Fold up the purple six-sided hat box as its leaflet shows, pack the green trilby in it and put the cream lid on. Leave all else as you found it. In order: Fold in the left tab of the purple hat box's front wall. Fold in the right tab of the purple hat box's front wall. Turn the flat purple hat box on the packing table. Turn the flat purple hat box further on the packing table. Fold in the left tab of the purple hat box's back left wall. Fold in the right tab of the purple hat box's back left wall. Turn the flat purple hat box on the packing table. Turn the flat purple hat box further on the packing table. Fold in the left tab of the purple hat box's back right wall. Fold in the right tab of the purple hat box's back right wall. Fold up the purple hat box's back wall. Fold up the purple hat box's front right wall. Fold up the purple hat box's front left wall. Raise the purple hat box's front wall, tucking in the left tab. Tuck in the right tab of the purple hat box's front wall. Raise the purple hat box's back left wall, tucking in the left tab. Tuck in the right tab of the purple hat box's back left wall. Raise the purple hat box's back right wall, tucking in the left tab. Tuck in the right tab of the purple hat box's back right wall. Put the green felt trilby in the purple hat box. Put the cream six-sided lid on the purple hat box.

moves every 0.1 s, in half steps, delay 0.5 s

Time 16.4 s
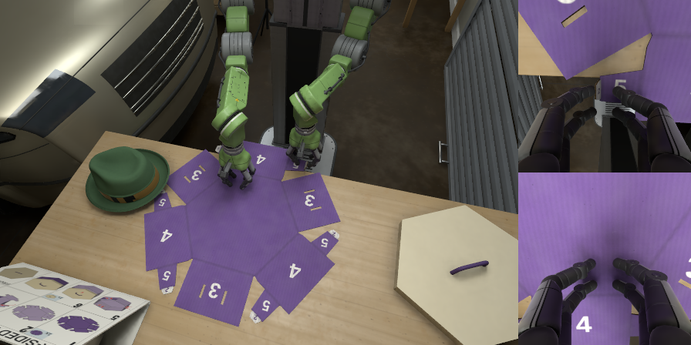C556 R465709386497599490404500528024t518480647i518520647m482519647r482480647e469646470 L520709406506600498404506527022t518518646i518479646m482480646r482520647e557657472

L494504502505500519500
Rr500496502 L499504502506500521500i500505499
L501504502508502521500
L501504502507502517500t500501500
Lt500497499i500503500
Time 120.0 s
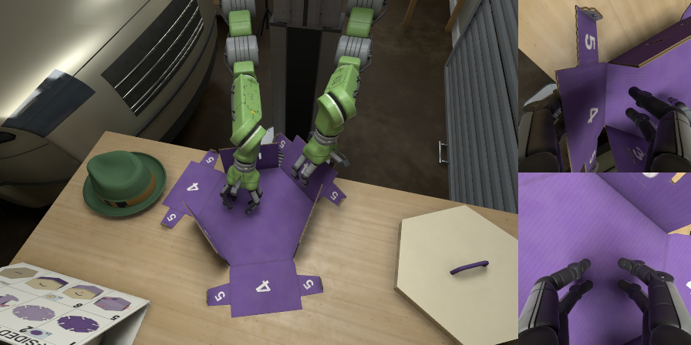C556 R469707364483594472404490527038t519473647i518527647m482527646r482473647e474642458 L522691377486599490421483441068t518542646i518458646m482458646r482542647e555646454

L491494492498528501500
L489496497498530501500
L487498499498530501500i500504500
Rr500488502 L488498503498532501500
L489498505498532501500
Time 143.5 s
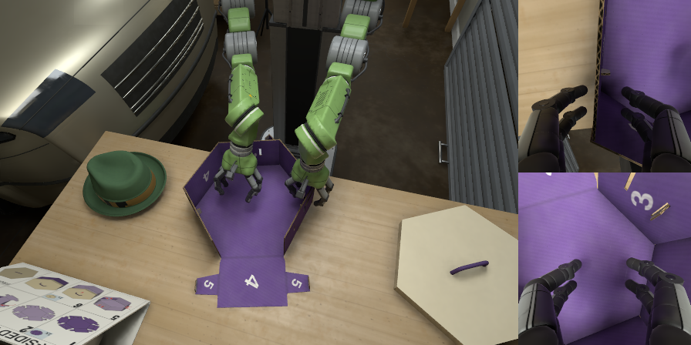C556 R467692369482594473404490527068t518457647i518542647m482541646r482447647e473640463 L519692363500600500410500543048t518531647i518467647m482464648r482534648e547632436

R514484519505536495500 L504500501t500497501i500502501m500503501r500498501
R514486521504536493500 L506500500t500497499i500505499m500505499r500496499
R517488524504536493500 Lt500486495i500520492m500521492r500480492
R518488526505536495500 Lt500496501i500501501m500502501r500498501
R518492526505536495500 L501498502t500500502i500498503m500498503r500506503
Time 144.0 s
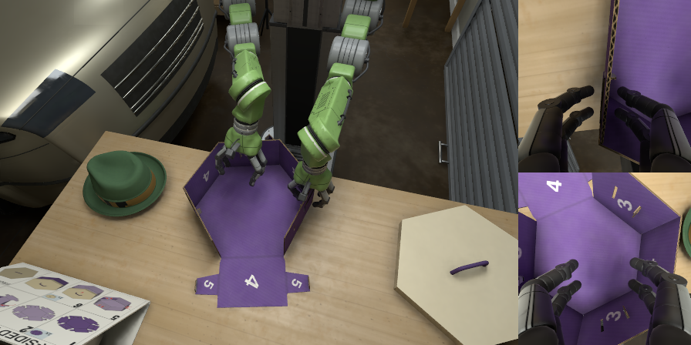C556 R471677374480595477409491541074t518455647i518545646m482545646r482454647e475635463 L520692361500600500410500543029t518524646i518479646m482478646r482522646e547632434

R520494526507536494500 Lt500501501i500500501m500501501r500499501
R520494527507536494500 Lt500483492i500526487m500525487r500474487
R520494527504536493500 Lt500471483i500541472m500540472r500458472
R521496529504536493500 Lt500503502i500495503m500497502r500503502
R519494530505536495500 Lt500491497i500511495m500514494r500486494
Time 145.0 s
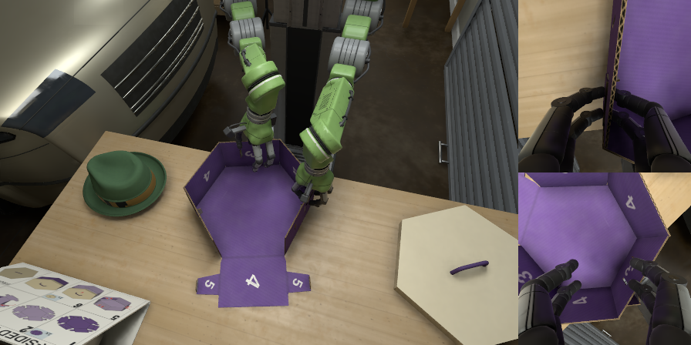C556 R481673386484599498454494589074t518455647i518545646m482545646r482455647e479630462 L521693361500600500410500543001t518511644i518494643m482492644r482509644e547632434

R519496530504536493500
R521494529504536493500
R518494528505536495500
R518496528507534494500
R518496528504536493500
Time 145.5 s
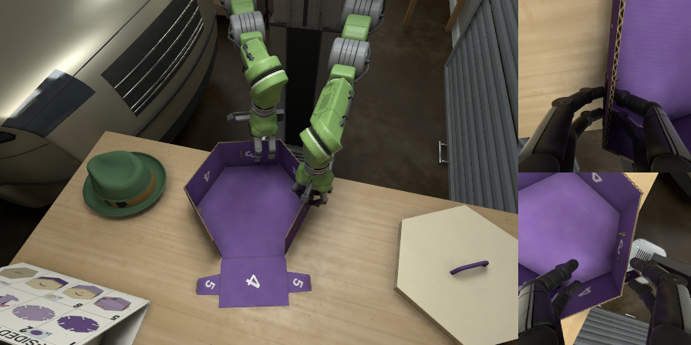C556 R487671394490599507486492599074t518455647i518545646m482545646r482455647e479627464 L521692361500600500410500543000t519510644i518495643m482493644r482508644e547632434

R518504528504534493500
R515516525505528495500
R511520518503518497500
R505512511501510498500
R501502504
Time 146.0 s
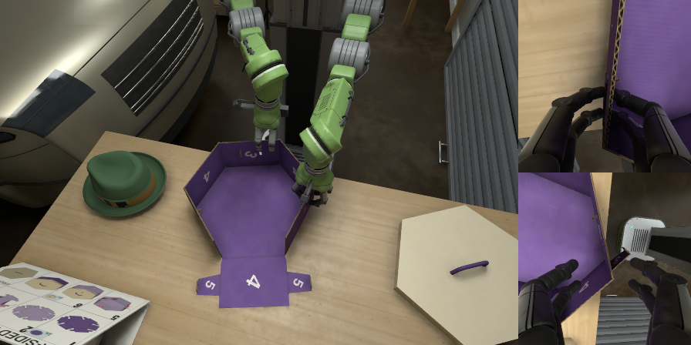C556 R492670401499599512518488598074t518455647i518545646m482545646r482455647e479626467 L521693361500600500410500543000t518510644i518495643m482493644r482508644e547633434

hold
hold
hold
hold
L501496504
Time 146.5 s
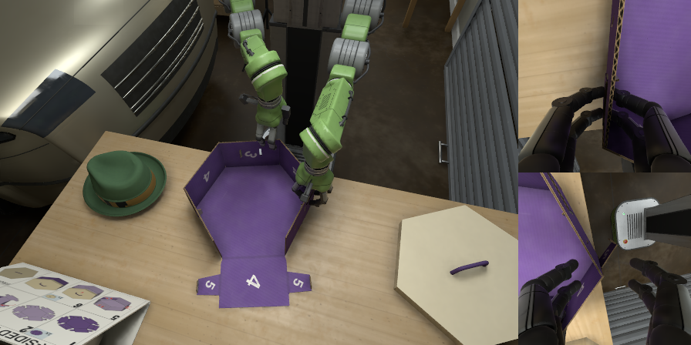C556 R496674406506599514539485591074t518455647i518545646m482545646r482455647e478630471 L521693361500600500410500543000t518510644i518495643m482493644r482508644e547633434

hold
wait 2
R495532504500504500500t500501500i500498500m500498500r500501500e499518502 Lt500485492i500521487m500523487r500478487e499496496
R493566506500508500500t500509499i500487499m500487499r500512499e496538507 Lt500499500i500501500m500501500r500499500e499494496
R493580506t500502500i500498500m500498500r500502500 Lt500501500i500499500m500499500r500501500
R497570503t500505500i500496500m500496500r500505500e498532507 Lt500501500i500499500m500499500r500501500
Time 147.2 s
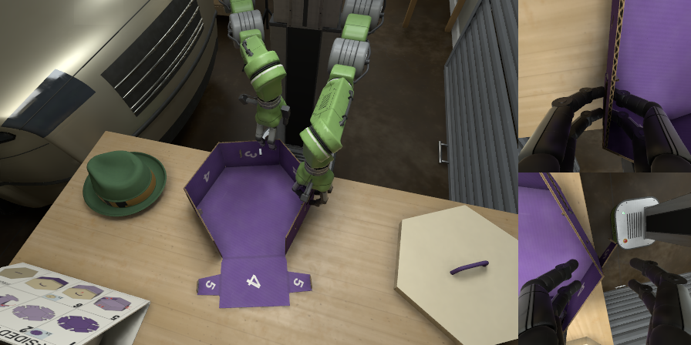C556 R496674406506599514539484591074t518455647i518545646m482545646r482455647e478630471 L521692361500600500410500543000t518510644i518495643m482493644r482508644e547633434

R499548502t500508500i500489499m500489499r500511499e499520504 Lt500501499i500499499m500499499r500501499e499494496
R501528504t500517497i500476495m500476495r500524495 L501492504t500502499i500498499m500498499r500501499
R501512502t500526493i500462488m500463488r500537488 L501454504t500510501i500487501m500488501r500511501
R499502502t500524492i500466486m500467487r500533487 L501414504t500517502i500481503m500482502r500520502e499470496
Rt500493503i500515504m500516505r500485505 L504400507t500520502i500478503m500479502r500522502e500466494
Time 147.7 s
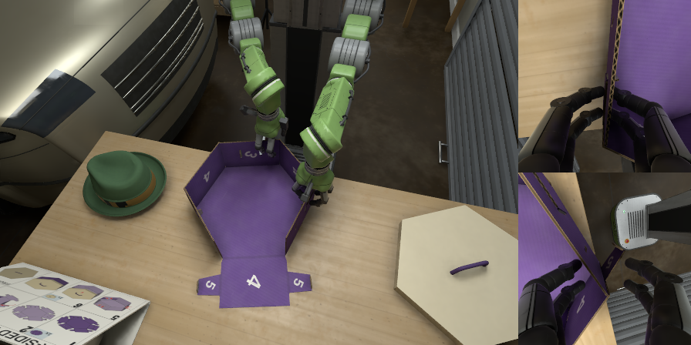C556 R495687406506599515542484589063t518459646i518539646m482539646r482460647e477637472 L521692361500600500410500543004t518512645i518492644m482490645r482510645e547632434

Rt501491504i500527508m500521507r500475509e499500498 L514410513t500520501i500478502m500479501r500521501e506464500
R499498502500494500500t501490504i500532509m500524507r500474508 L539440528501492502500i500484500m500484500r500517499
R496500501500486500500t500500501i500509503m500505502r500494502 L565474546503482503500i500490500r500509500
R496498501500482500500t500504500i500496500m500497500 L582494560504478505500r500503500
R496496501500482500500t500505499i500495499m500495499 L587500563503476503500m500498500r500499500
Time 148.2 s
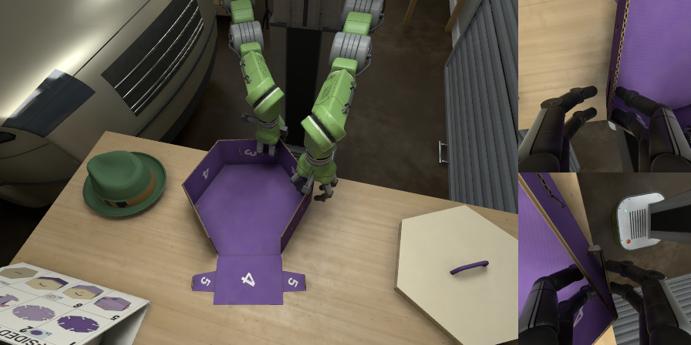C556 R495692406507599514542484590011t518478643i518505638m482512640r482494638e477640473 L522681361500600499410500543032t518526646i518478646m482477646r482525646e547629434

R496498501498484501500t500505499i500492499m500494499r500505500 L589504564503476503500r500499500
R496498499498484501500t500506499i500493499m500494499r500506499 L587506563505478503500
R494500500501484502500m500494500r500506500 L582508560505478503500
R493500498500484500500t500503499i500494498m500495499r500505499 L574512554503476503500
R496498499500484500500t500514495i500477492m500479492r500521492 L553518539503472503500
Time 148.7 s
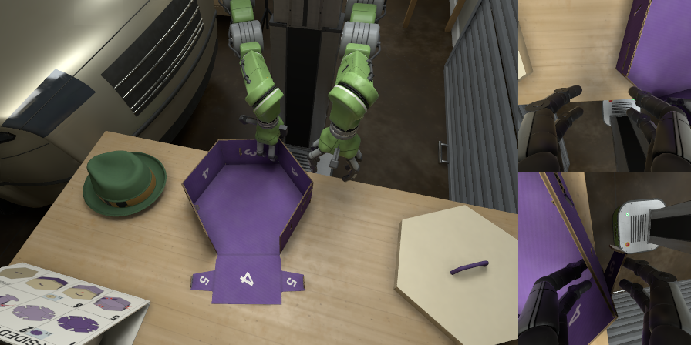C556 R494692406505599515532484593044t519472647i518532648m482530647r482471647e477639473 L536670371496600499405497532067t518542647i518459647m482459646r482543646e554627443

R498498499500486500500t500520492i500469487m500471487r500529487 L530522525503468503500
R498498499500486500500t500524489i500468485m500470484r500530484 L515524515501464504500
R498500499500486500500t500513494i500488495m500483492r500515493 L507526509501464504500
R498498499500486500500t500514493i500489495m500479489r500519490 L504526505501464504500
R498498499500484500500t500513494i500488495 L501528504499464504500
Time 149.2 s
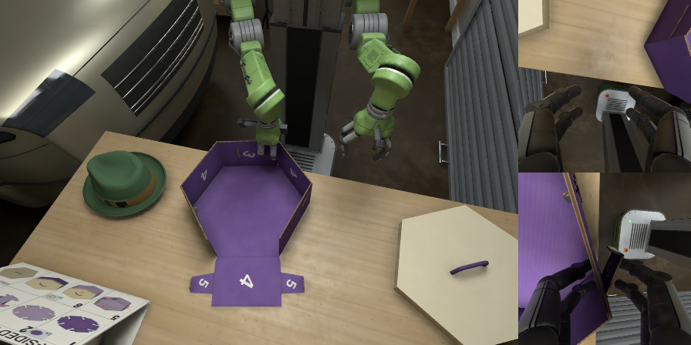C556 R493692406503599516518484597029t519479646i518524646m482521646r482479646e477638472 L557672386492600499401492510067t518542647i518459647m482458646r482542646e564631460

R498498499498484501500t500515492i500482491m500475486r500524486 L501528504499464504500
R500498500498486501500t500517490i500477487m500471482r500529482 L501526502499466504500
R500498500500492500500t500519488i500473483m500468478r500532477 L499516502499478502500
hold
Ri500474484
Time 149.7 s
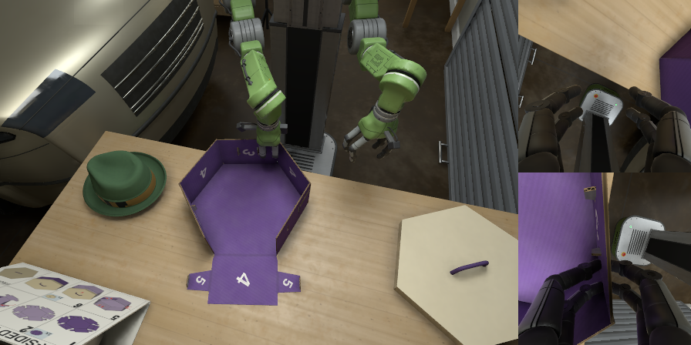C556 R492692405501599516505484599001t519491642i518508641m482509641r482492641e478637471 L560679388489599497403488478067t518542647i518459647m482458646r482542646e566637464

Rt500514492i500481490m500474484r500526484
Rt500510495i500487494m500479488r500521488
hold
Ri500487494
hold
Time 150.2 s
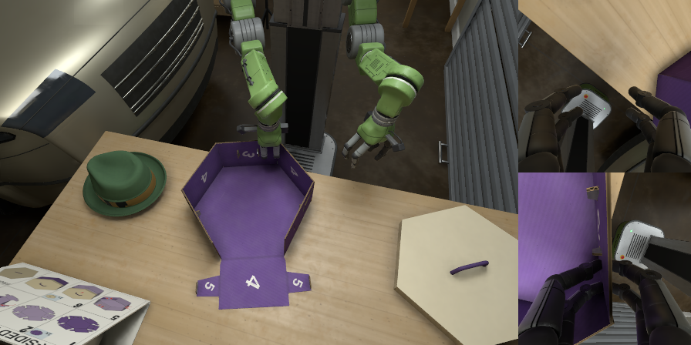C556 R492692404500599516497484599000t519491642i518508641m482508641r482492641e478636470 L560684388487599494410486459067t518542647i518459647m482458646r482542646e566643466

Rm500478487
hold
R497500505500498500500i500487495r500522487
R490500507500492500500
R478498510500484500500t499510495
R462496513500472500500t499511494i500484493m500476485r500524485
R451498516500464500500t500514492i500480489m500472481r500528481
R446500513500462500500t500517490i500476486m500469477r500532477
R445500510500462500500i500477487r500531478
R445498505501462502500t500510495i500486494m500476485r500524485
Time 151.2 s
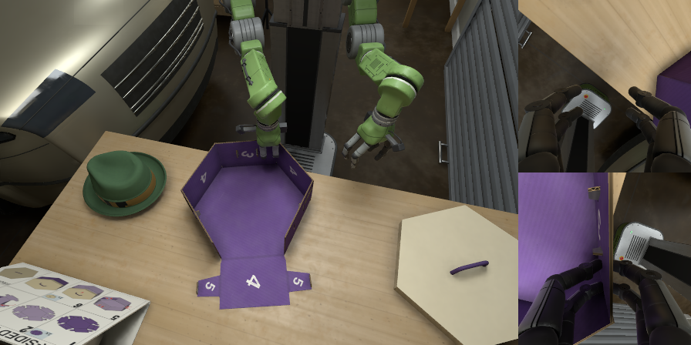C556 R491692405499599516494484599001t519491642i518508642m482508641r482492641e478636471 L560684388487599494410486459067t518542647i518459647m482458646r482542646e566643466

R444498501501462502500t500513493i500481491m500472481r500528481
R445498497502462499500t500517490i500477487m500469477r500532477
R446500494502460499500t500518489i500475485m500467475r500533475
R447498488500460500500
R448498486501462502500m500467474
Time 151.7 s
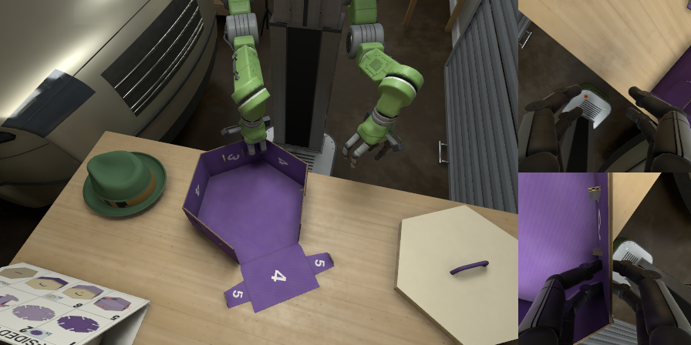C556 R477692407494599514462485591000t518492642i518508642m482508641r482492641e474635475 L560684389487599494410486459067t518542647i518459647m482458646r482542646e566643466

R449498481501462502500r500533475
R450498479500462500500t500514492i500479489m500470478r500530478
R453498474498462501500t500517490i500475486m500467474r500534475
R454498471498462501500
R458498468500460500500r500534474
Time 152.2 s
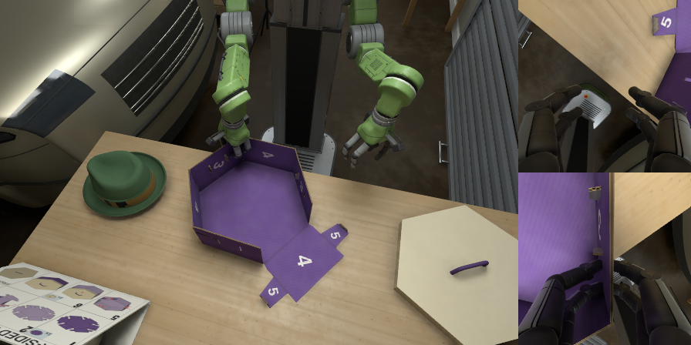C556 R463692405490599512433484572000t519492642i518508642m482508641r482492641e470633475 L560684388487599494410486459067t518542647i518459647m482458646r482542646e566643466

R461498465501460502500
R464498460501462502500
R465498458500462500500
R469498457498460501500m500466473
R473498456498460501500
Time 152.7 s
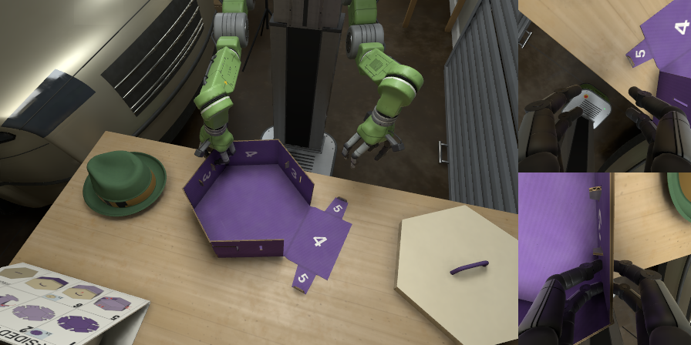C556 R450692397486599507412485545000t519492642i518508642m482508641r482492641e466631471 L560684389487599494410486459067t518542647i518459647m482458646r482542646e566643466

R478498452498462501500
R479496450498462501500
R483496449500462500500e487486456
R487498448500462500500t500516491i500476487r500534473
R493498446498460501500
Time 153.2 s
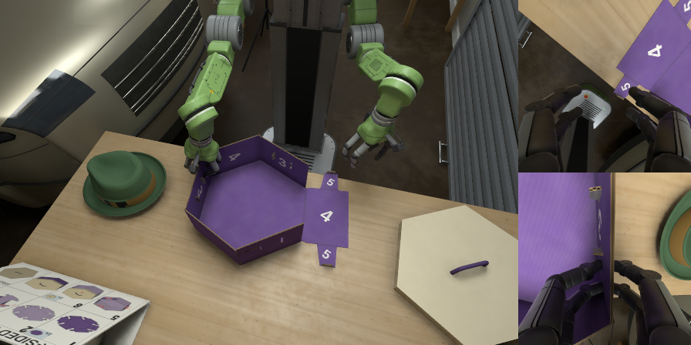C556 R440692386484599502402484511000t519492642i518508642m482508641r482492641e463627462 L560684388487599494410486459067t518542647i518459647m482458646r482542646e566643467

R497496445498460501500
R501498446498462501500m500466472
R506496446498464501500
R507496459498468501500
R506496471498476501500
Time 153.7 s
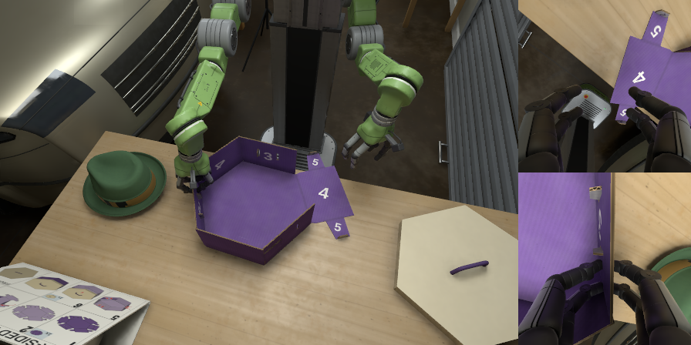C556 R436692371485599497404485476000t519492642i518508642m482508641r482492641e459623450 L560684388487599494410486459067t518542647i518459647m482458646r482542646e566644466

R504498486498488501500i500477488
hold
hold
hold
Rt500512494i500482492m500472480r500528481
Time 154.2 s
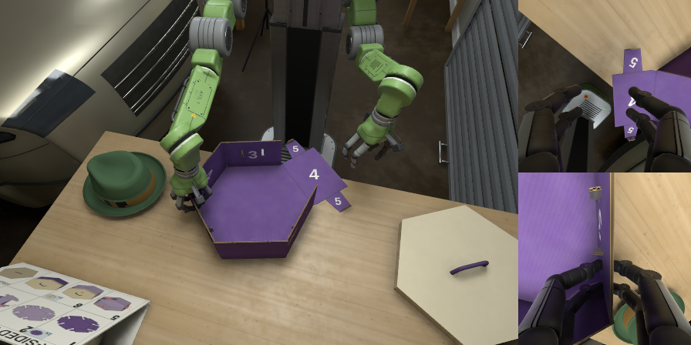C556 R436692358487599492416485447000t519492642i518508642m482508641r482492641e457614438 L560684388487599494410486459067t518542647i518459647m482458646r482542646e566644466

Rt500504498i500494498m500489495r500511495
Rt500499500i500501500m500500501r500500501
Rm500501500r500499500
Rt500499500i500501500m500501500r500499500
Rt500499500i500501500m500501499r500499499
Rm500500499
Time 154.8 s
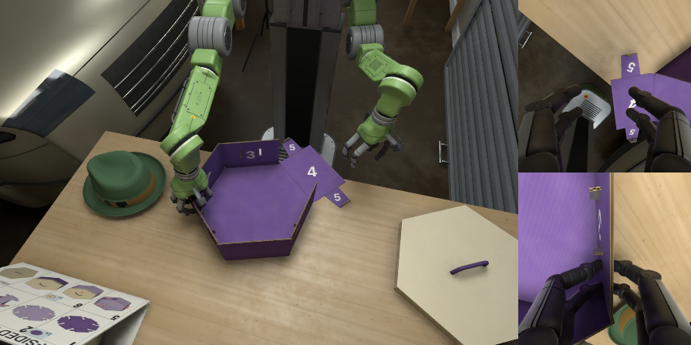C556 R437692356487599491418485445000t519492642i518508642m482508641r482492641e457613436 L560684389487599494410486459067t518542647i518459647m482458646r482542646e566644466

hold
R501490504t500499500i500501500m500500499r500499500 L497502503
R501454502t500491501i500510501m500509502r500491502 L473522514497494505500
R501416504t500488503i500513503m500512504r500488504 L448544523495488510500
R509410508498504501500t500489503i500512503m500512504r500488504 L436554531495486510500
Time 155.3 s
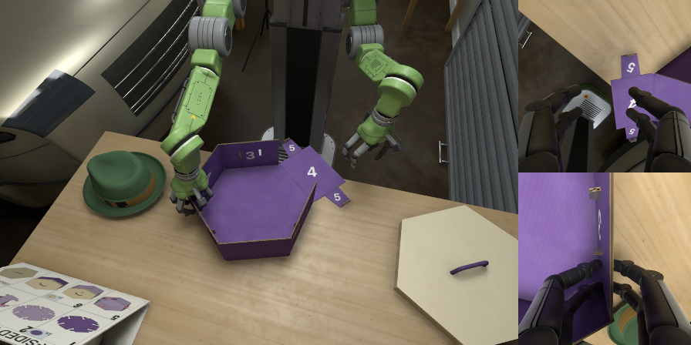C556 R437692356487599491418484445006t519489643i518511643m482511642r482490642e457613436 L560684389487599494410486459067t518542647i518459647m482458646r482542646e566644466

R518428513496512499500t500493502m500508503r500492503 L434554531493486510500
R530460516493522498500t500496501i500504501m500505502r500495502 L434554529493484512500
R537484519491530496500t500497501m500503501r500497501 L439550526493486512500
R543498519488534495500 L461532517496492507500
R543500521488536495500i500501500 L486512508
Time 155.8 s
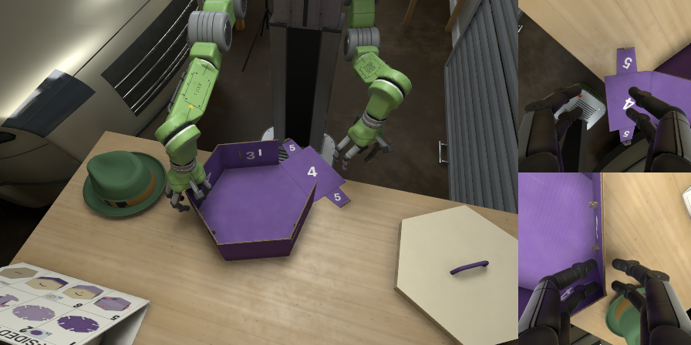C556 R437681356487599490418484445025t519479645i518521645m482520644r482480644e458610437 L553690391483598491413481455067t518542647i518459647m482458646r482542646e565648470

R546502522488534495500r500499500
R545502520488534495500
R545500520486534496500
R543500521486536496500
R543502521488534495500
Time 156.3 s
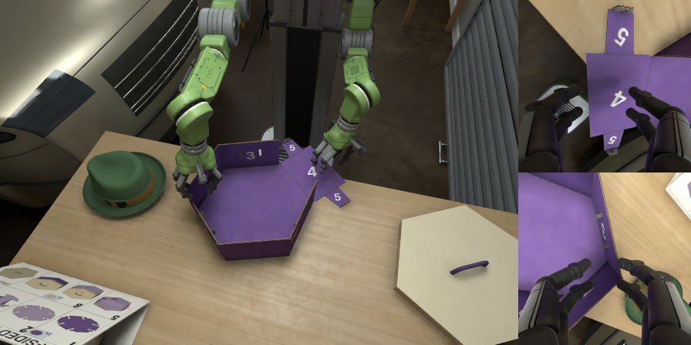C556 R446673360487598485407482468037t519473647i518526647m482526647r482474646e462613445 L539702397477596485420473447067t518542647i518459647m482458646r482542646e565656481

R543502521488534495500
R545502520488534495500
R543508519488532495500
R524540512493520498500
R508580506
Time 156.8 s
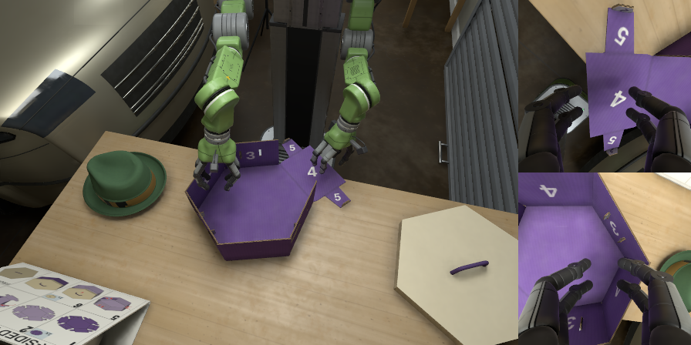C556 R458674364485596477401485502037t519473647i518527647m482526647r482473647e468622455 L539702397477596485420472447067t518542647i518458647m482458646r482542646e565656481

R501600502
R498600501
R499596502
R499590502
R501566502
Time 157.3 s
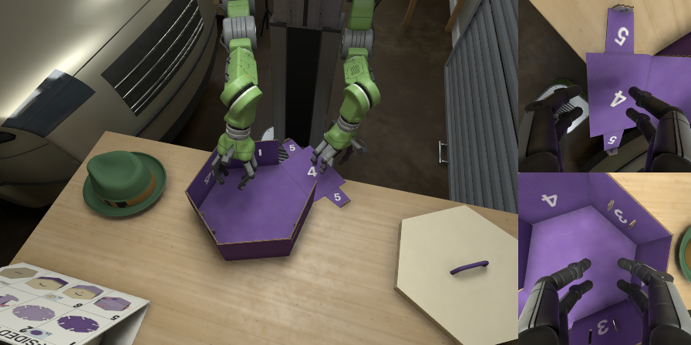C556 R467680368482595473404489527037t519473647i518527647m482526647r482473647e473629461 L539702397477596485420472447067t518542647i518458647m482458646r482542646e565656481

R499540504
R501516502
hold
hold
Rr500497502
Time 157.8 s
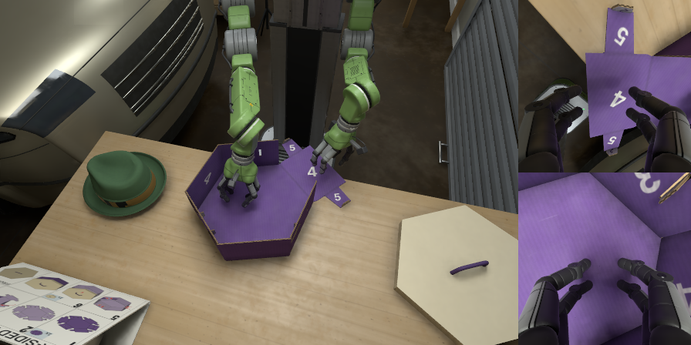C556 R467706368482595474404489527037t519473647i518527647m482526647r482473647e473638461 L539702397477596485420473447067t518542647i518458647m482458646r482542646e565656481

Rr500496502
Rr500496503
Rr500495503
L498500501
Rr500494503
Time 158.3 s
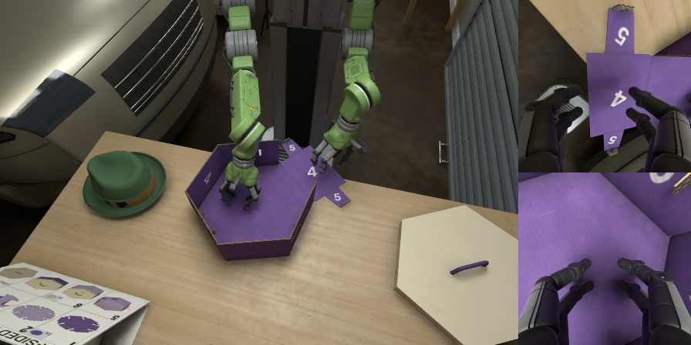C556 R467708368482595473404490527037t519473647i518527647m482526647r482475645e473639461 L539702397477596485420472447067t518542647i518458647m482458646r482542646e565656481

hold
Rr500493503
hold
Rr500492503 L500508500499498502500
L500526500496498507500
Rr500491502 L502538499494500508500
L501542502492500509500
L490532495494498508500
Rr500490503 L475516484
L469486480
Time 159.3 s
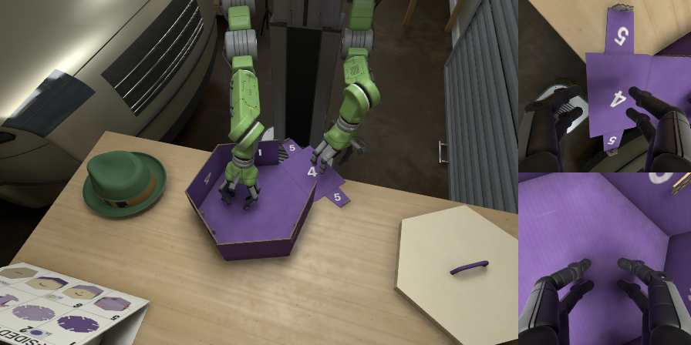C556 R467708368483595473404490527037t519473647i518527647m482526647r482475646e473639461 L538703397476596484420472447067t518542647i518458647m482458646r482542646e565656481

L477452486
Rr500490503 L482430487
Rr500489503 L476428482501500498500
L466438470506502492500
L459450460509502487500m500502501
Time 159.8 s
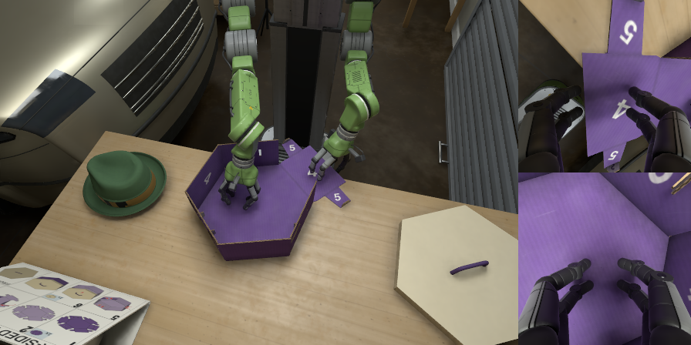C556 R467708368483595473404490527037t519473647i518527647m482526647r482475646e473639461 L536711395470593480423464447067t518542647i518458647m482458646r482542646e565659483

Rr500489503 L457460450512500484500
Rr500488503 L457474444513500482500
L461486436514500477500i500502499m500503500
L467498435514500477500
L479506433512502478500m500503500
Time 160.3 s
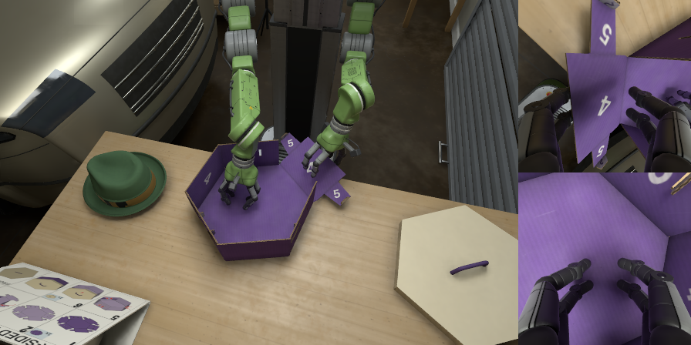C556 R467708368482595473404490527037t519473647i518527647m482526647r482474646e473639461 L530697390473594482422467447069t518542647i518457647m482457646r482542646e563655474

Rr500488502 L494512435512502482500i500501500
L499508446507506488500
R500512506r500488502 L498500463501514496500
L495496481498522501500
Rr500488503 L491496492498528501500m500502499
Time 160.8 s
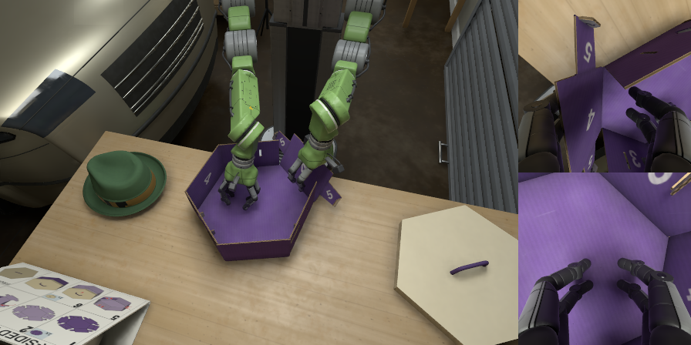C556 R467707368482595473404490527037t519473647i518527647m482526647r482474647e473639461 L520691374490599494418489444068t518542647i518458646m482458647r482542646e552645449

Rr500488503 L489496499498530501500i500503500
L488496501498532501500i500503501m500500499
L488498503498532501500m500498500
L489500505498532501500
L490500507500532500500i500506500
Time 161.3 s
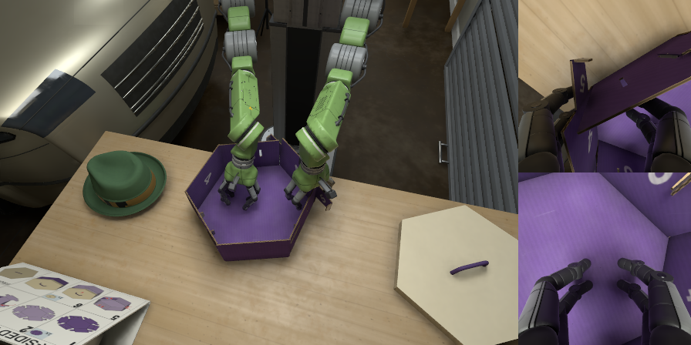C556 R467708368482595473404490527037t519473647i518527647m482526647r482473646e473640462 L519693362500600501412500452069t518542647i518457646m482459647r482542646e546637434

L490500509500532500500i500508499
L491498511500532500500
L493500512500532500500i500510499
L493500512500532500500
L493498512501532502500i500510500
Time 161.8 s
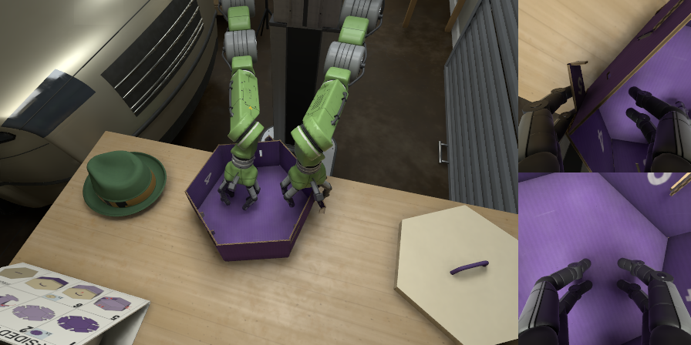C556 R467707368482594472404490527037t519473647i518527647m482526647r482473647e473640461 L516693363500600500402500479072t518542647i518454647m482459646r482542646e545636434

L494498514501532502500i500510500
L496498514500532500500i500511500
L495500512500524500500
L494500508500512500500i500512499
Li500514499
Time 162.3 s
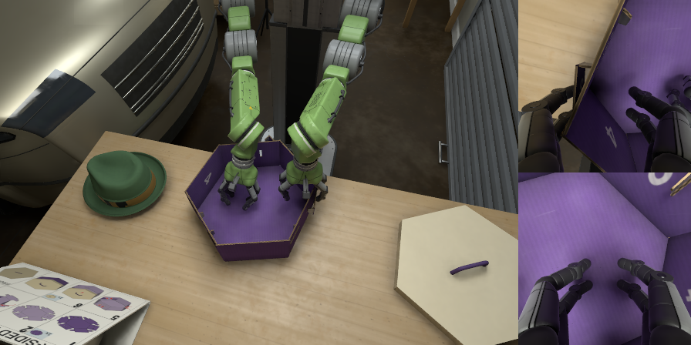C556 R467707367482594472404490527037t519473647i518527647m482526647r482473647e473640461 L515693365500600500400500508071t518542647i518455646m482458646r482542646e545636436

Rr500487502
Li500516498
Rr500486502 L504498501502510501500t500496500i500508500m500505500r500495500
L525496499502524501500t500484498i500523497m500523497r500477497
L529496494500526500500t500475494i500536492m500536491r500464491
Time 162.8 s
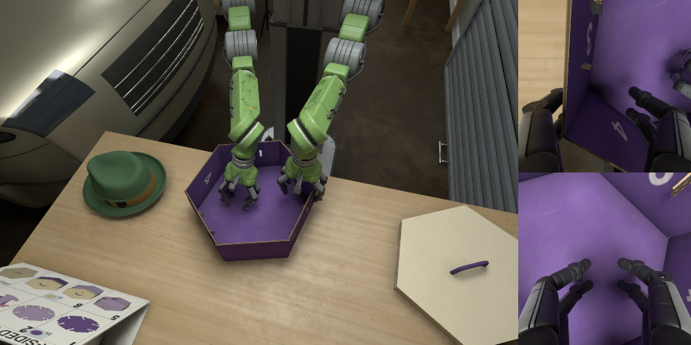C556 R467707368482594472404490527037t519473647i518527647m482526647r482474647e473640461 L514693367500600499405500530072t518542647i518454647m482458646r482542646e545636438

Rr500486503 L519498493t500469490i500545484m500543483r500457483
R502488506t500495500i500505500m500506500r500480502 L504498491t500507502i500499501m500488503r500512503
R500446506t500489500i500511500m500511500r500472501 L497496490i500490503m500476507r500523507
R499406504t500485500i500516500m500516500r500473498 L500498492500502500500t500516505i500490503m500474506
R502392506t500487500i500514500m500514500r500494498 L502496493i500496501m500491501r500507501
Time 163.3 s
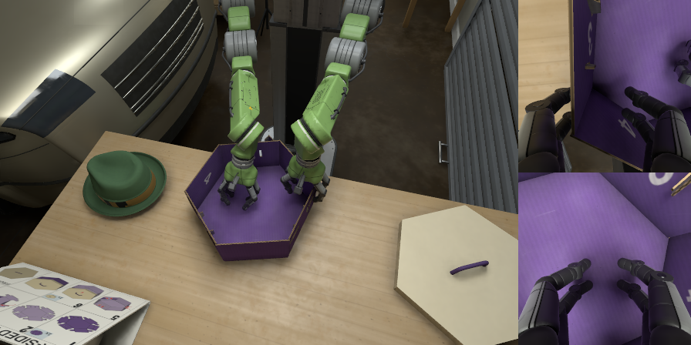C556 R467708368482595473404490527037t519473647i518527647m482526647r482473646e473640462 L517692367500600500408500540051t518531646i518464646m482471645r482529645e546635438

R508398512r500505499 L502496493t500497500i500506499m500508499r500493499
R517412522500502500500r500509500 L504498491t500485497i500524494m500528493r500474493
R518434526502510499500 L504500493t500497501i500504500m500503500r500496500
R514460521505524496500 L505500496t500499501i500499501m500500501r500501501
R513476517507534494500 L506498498t500495499i500507499m500507499r500493499
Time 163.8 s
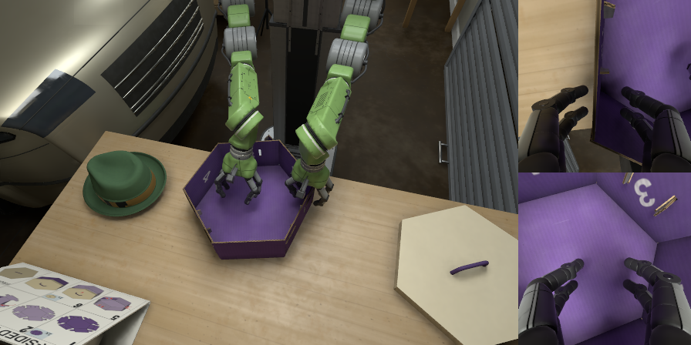C556 R467695368482595473404490527063t519460647i518539647m482539647r482446647e473637463 L519693363500600501410499544048t518531646i518468647m482465647r482534647e547634436

R513482517507536494500 L506498498t500498501i500500501m500501501r500499501
R514484521505536495500 Lt500496501i500502501m500503501r500497501
R515486523505536495500 L504498501t500494499i500509498m500509498r500492498
R517490524505536495500 Lt500498500i500501500m500501500r500499500
R517490524505536495500 L502498501t500495498i500506498m500506498r500494498
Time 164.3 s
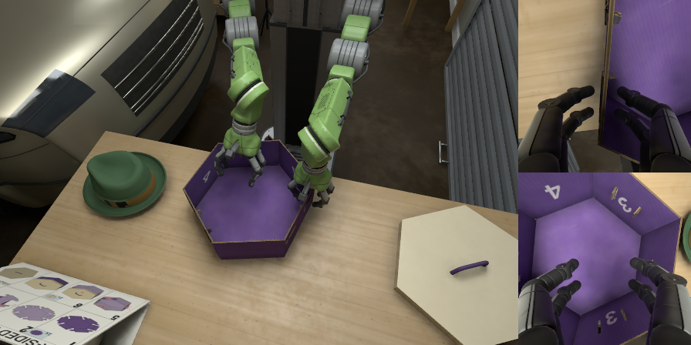C556 R471677373481595476408491538073t519455647i518545647m482545647r482454647e475631465 L520692361500600500410500544032t518525646i518477646m482476646r482524646e547633434

R517490524504536493500 Lt500487495i500516493m500516493r500483493
R518492526504536493500 Lt500476488i500532482m500532482r500467482
R520494527507536494500 Lt500479489i500529483m500529483r500470483
R521494529507536494500 Lt500481490m500528483r500473483
R521494529504536493500 Lt500484492i500522487m500525486r500476486
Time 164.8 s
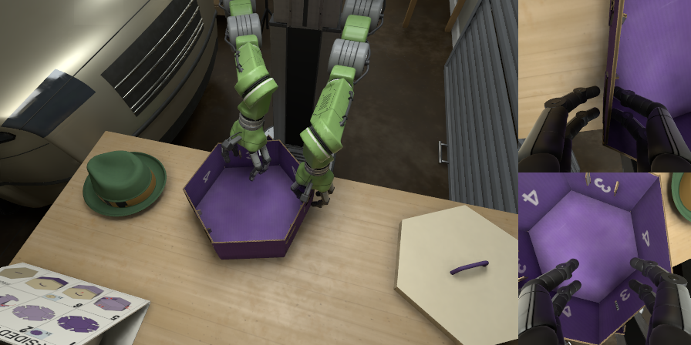C556 R475674379480597487425493566073t519455647i518545647m482545647r482454647e477628463 L521692361500600500410500544016t518517646i518485645m482484645r482516645e547633434

R519496530504536493500
R519494530505536495500
R519496530505536495500
R519496530505536495500
R518496528506536492500
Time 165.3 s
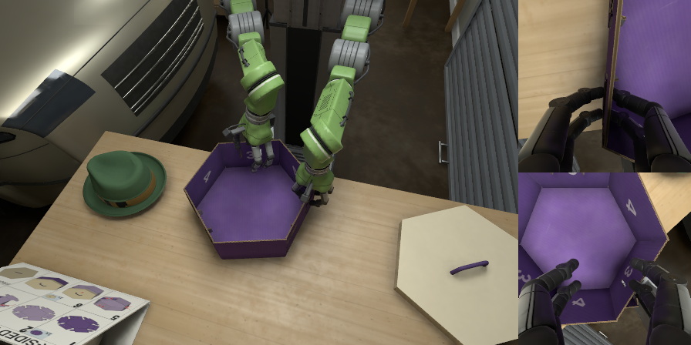C556 R480673385483599497451494587073t519455647i518545647m482545647r482454647e478626462 L521692361500600500410499544000t518509643i518493642m482492642r482508642e547633434

R520494527506536492500e499486504 Le499500496
R519494530505536495500
R519494530505536495500
R519496530504536493500
R518494528504536493500
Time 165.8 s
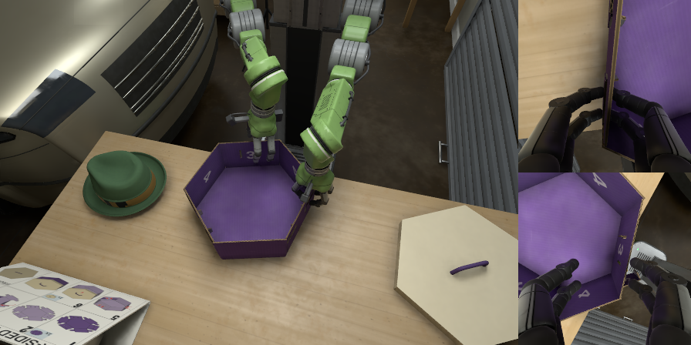C556 R486672393489599505482493598073t519455647i518545647m482545647r482454647e479626464 L521692361500600500410499544000t518509643i518493642m482492643r482508642e547633434

R519496530507536494500
R518504528507534494500
R515518525505528495500
R509520518503520495500
R505510509
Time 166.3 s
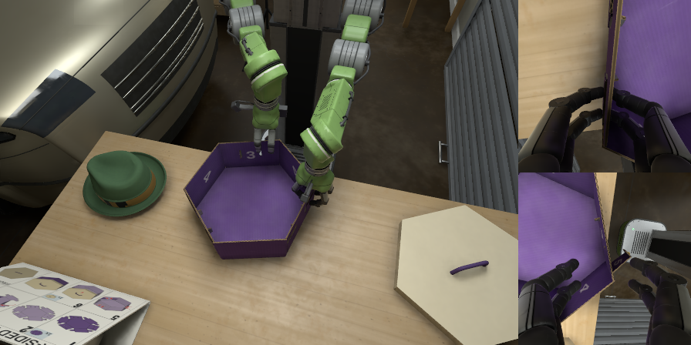C556 R491671400498599511515489598073t519455647i518545647m482545647r482454647e478625467 L521692361500600500410499544000t518509643i518493642m482492643r482508642e547633434

R501502504
hold
hold
hold
hold
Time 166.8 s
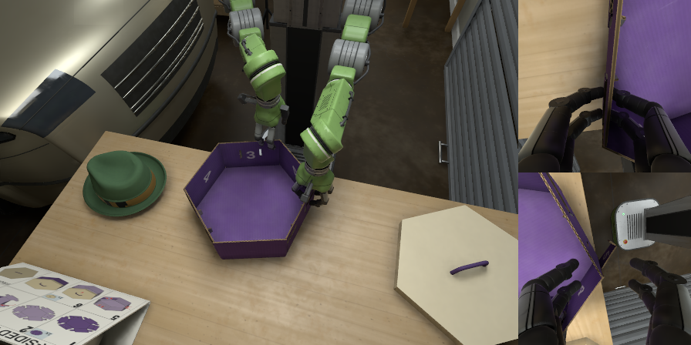C556 R495673406506599514539484591073t519455647i518545647m482545647r482454647e478629471 L521692361500600500410499544000t518509643i518493642m482492643r482508642e547633434

L501498504
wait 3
R499534502500504500500t500501500i500498500m500498500r500502500 Lt500491496i500511495m500513494r500487494
R496566501498508501500t500509499i500487499m500487499r500513499e498540507 Lt500499500i500501500m500501500r500499500
R496578501t500502500i500498500m500498500r500502500e496534507 Lt500501500i500499500m500499500r500501500
R498570501t500505500i500496500m500496500r500504500 Lt500501500i500499500m500499500r500501500
R499552502t500508499i500490499m500489499r500511499 Lt500502499i500499499m500499499r500501499
